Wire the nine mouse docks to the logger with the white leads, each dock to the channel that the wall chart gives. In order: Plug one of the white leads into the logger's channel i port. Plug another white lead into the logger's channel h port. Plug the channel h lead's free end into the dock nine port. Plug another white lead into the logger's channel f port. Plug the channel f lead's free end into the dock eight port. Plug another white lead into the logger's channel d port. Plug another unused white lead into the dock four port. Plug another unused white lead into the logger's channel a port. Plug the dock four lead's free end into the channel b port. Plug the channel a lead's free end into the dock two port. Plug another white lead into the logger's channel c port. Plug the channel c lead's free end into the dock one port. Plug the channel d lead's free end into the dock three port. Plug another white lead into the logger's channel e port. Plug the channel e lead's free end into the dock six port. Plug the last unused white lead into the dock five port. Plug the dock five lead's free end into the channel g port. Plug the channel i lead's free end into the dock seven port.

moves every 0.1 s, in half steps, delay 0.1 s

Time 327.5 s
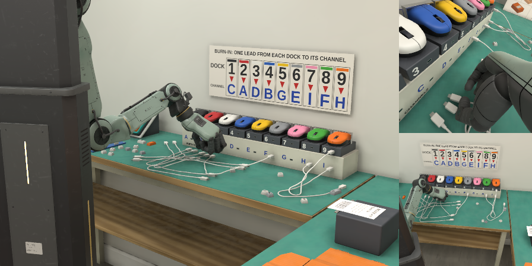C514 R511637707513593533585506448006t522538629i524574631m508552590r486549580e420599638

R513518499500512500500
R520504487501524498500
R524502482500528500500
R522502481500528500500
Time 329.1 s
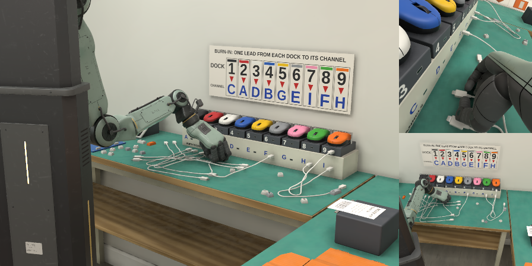C514 R517641705520593530573507432007t522538628i524574631m508552590r486549580e423598642

R502478504500490500500
R504492505500486500500
R505510503500486500500
R501520503
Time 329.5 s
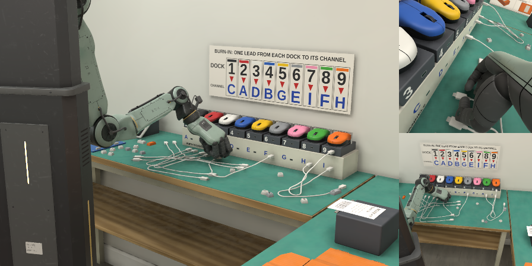C514 R518640706517593532579507439007t522538628i524574631m508552590r486549580e423598641

R499518502
hold
R500502500500498500500
Rt500501501
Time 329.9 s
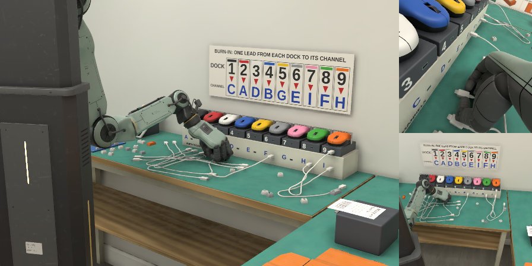C514 R518642706517593532580506440007t522538628i524574631m508552590r486549580e423598640

hold
Ri500501500
hold
Ri500501500
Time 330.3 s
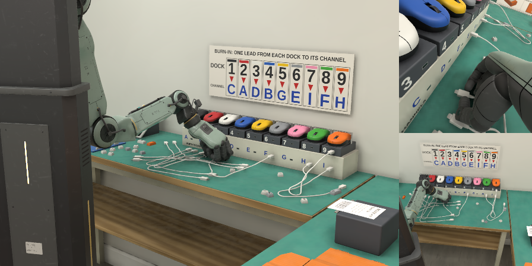C514 R518642706516593532580507441006t522539629i524574630m508553590r486549580e423598640

Rt500503499i501496500
R500500500t500505499
Ri500495500
Rt500499500i499500500
